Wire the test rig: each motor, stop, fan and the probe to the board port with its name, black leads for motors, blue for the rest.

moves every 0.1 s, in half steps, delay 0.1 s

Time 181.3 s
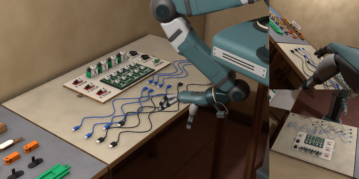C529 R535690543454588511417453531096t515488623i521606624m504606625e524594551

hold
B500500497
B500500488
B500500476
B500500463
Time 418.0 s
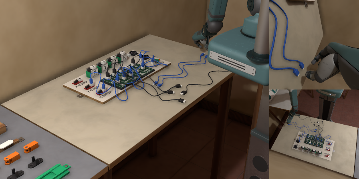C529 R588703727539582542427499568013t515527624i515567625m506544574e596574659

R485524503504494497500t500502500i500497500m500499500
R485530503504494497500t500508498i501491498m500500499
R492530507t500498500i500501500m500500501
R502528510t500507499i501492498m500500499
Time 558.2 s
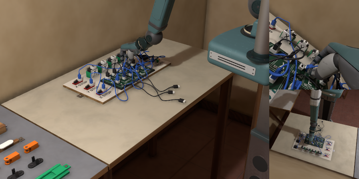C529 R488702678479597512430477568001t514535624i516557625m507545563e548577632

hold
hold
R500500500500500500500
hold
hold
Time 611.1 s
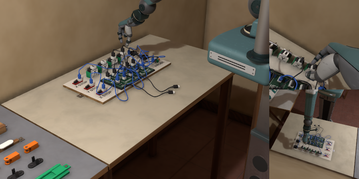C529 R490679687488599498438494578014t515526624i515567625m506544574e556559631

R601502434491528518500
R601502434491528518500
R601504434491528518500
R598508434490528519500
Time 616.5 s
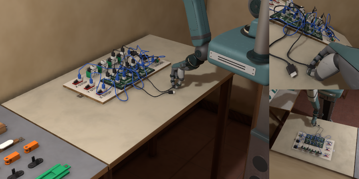C529 R545713644485599494451498587004t516534623i516561625m506545562e556577641

R501478498t500506499i501492498
R501470498t500503500i500496499
R500476500t501502500i500497499m500500502
hold
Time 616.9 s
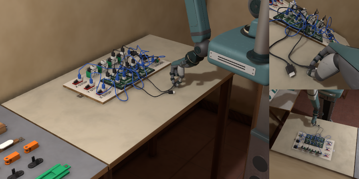C529 R545709644487599494449499586005t515533624i517561625m506545562e557572640

Rt501504499m500500503
hold
Rt500505499i500496499
Ri500495499
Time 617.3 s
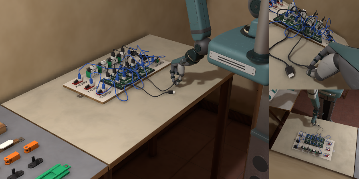C529 R545708644487599494449499586005t515532624i516561625m506545565e557570639

hold
hold
hold
R500514500503492495500
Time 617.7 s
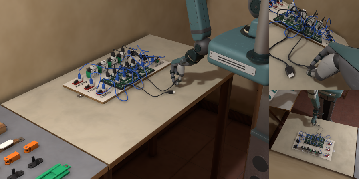C529 R545708644487599494449499586005t515533624i516561625m506545565e557570639

R498526499506484489500
R498528499
R498520499502494496500
R500512500
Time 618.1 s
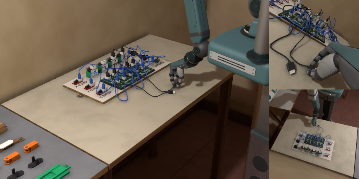C529 R545712644492600495443499582005t515533624i516561625m506545565e556574640

hold
R500504500t501505499
Rt501506498i501493498m500500499
Rt501508498i501492498
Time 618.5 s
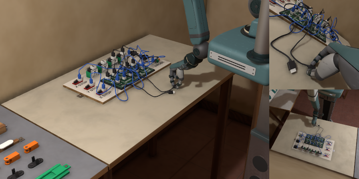C529 R545713644493600496442499582005t515533624i516561625m506545565e556575640

Rt501509498i501491498m500500498
Rt502510497i502490497
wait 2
R500498500
R500490500
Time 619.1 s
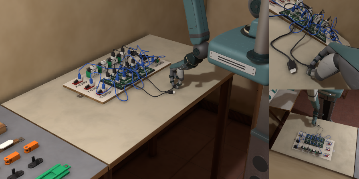C529 R545713644493600496442499582004t516533624i516560625m507545563e556575640

R500478500t501509498i501492498
R500468500t500505499i500496499
R500476500t500504499i500497499m500500501
R500490500m500500502
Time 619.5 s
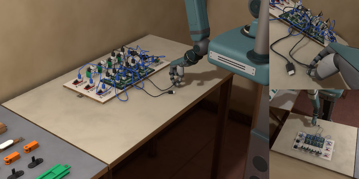C529 R545708644493600496442499582005t516533624i516561625m507545563e557571639

hold
hold
R500496500t501505499i501494498m500500501
R500492500t501509498i502490497
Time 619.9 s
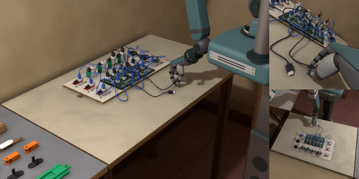C529 R545708644493600496442499582005t516533624i516561625m507545565e557570639

R495484502t501509497m500500499
R489480503500498500500t500510497i501490497m500500498
R490486502
R496494500
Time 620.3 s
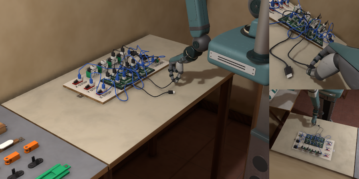C529 R544705645493600496442499581004t516533624i516561625m507545564e558567637

hold
hold
R483478507503494499500
R465456515505488498500
R447434524507482495500
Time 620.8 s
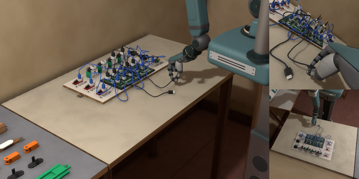C529 R543703645493600496441499580004t516534624i516561625m507544563e558564636

R435422529508478493500
R423420534511474492500
R415428536513474493500
R406448541513472493500
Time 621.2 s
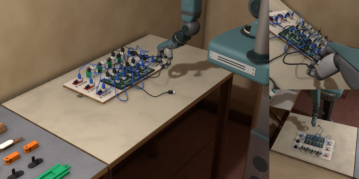C529 R530689651497600502429497570004t516534624i516561625m507544563e561549627

R400466544515470492500
R394482546515470492500
R394492546515470492500t501511497i502489496m500501499
R391496546517470493500t501513496i502486495
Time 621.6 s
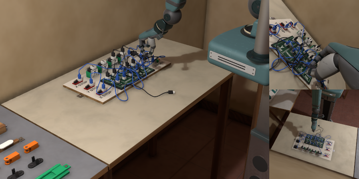C529 R511681660502599512416495554004t516534624i516561625m507544563e559547622

R394498546518470492500t502516495i503484494
R394498546517472493500t502518493i503482493
R394498546517472493500t502521492i504480492
R392500545519474494500t502523491i504478491
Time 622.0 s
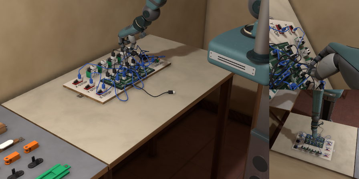C529 R489680671505597524406496535004t516534624i516560625m507545562e552555623

R397506545517474493500t502522492
R409532540516478495500i502477490
R427558531514482496500
R457566518508490498500
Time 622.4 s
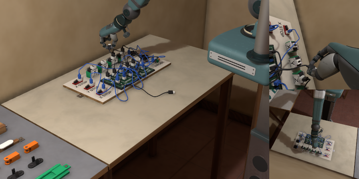C529 R468682680504593536402498517003t515534624i518560625m507545562e545569625

R480558508504496500500t505522491
R495544504
R501534507t504516494i503485494
R502524508504500502500t502509497i501491497
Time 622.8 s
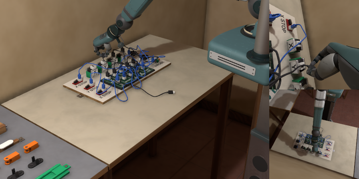C529 R462693683504592540401499512003t516534624i516560625m507545562e541583626

R501520507504496500500
R501518503512490499500
R500522500517486498500t502512496i502488496
R499522497513488498500t502515495i502486495
